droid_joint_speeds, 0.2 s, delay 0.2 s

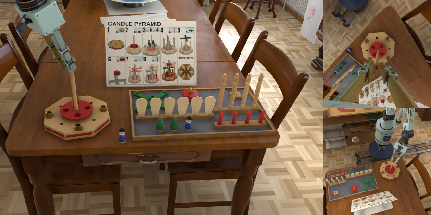R joints 6 19 121 -27 29 66, 688 -147 1013, 21 -25 -94, 76 65 0, 30. Torso joints 34. Base. Camera -358 -345 1544, 82 -11 -57, -11 -99 4

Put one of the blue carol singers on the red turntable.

[0.10, -0.15, 0.08, 0.02, 0.12, 0.21, 0.74, 0.000, 0.000, 0.000, 0.00]
